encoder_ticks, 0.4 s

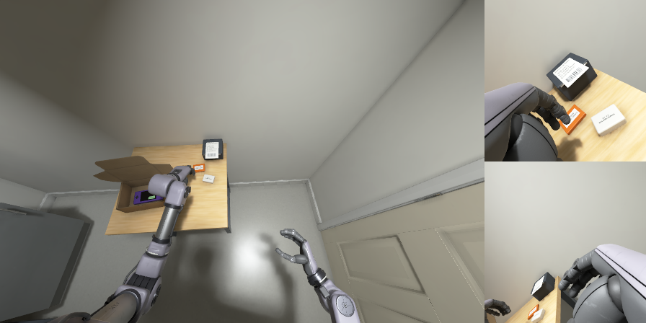R joints -38 19 125 98 -32 -2, 300 -123 191, 17 97 -17, 98 -18 0, 50, tips 15 14 124, 23 79 126, 5 80 125, -14 80 122, -35 80 109. L joints 0 11 107 6 -70 9, 482 334 136, 0 0 -100, -100 -9 0, 66, tips 15 -7 124, 24 -87 126, 5 -90 125, -15 -90 122, -37 -89 109. Torso joints 579. Base. Head 12 60. Camera 225 14 875, 49 10 -87, 21 -98 0
1617,2268,3467,3160,1689,2024,50,15,14,124,23,79,126,5,80,125,-14,80,122,-35,80,109,2048,2176,3268,2120,1249,2150,66,15,-7,124,24,-87,126,5,-90,125,-15,-90,122,-37,-89,109,579,0,0,2048,2185,2730

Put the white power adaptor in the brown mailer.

1617,2269,3467,3161,1689,2025,50,14,15,124,23,79,126,5,80,125,-14,80,122,-35,80,109,2173,2062,3048,2053,1344,2065,62,15,-11,125,24,-85,126,5,-88,125,-15,-88,122,-37,-89,109,579,0,0,2048,2184,2730
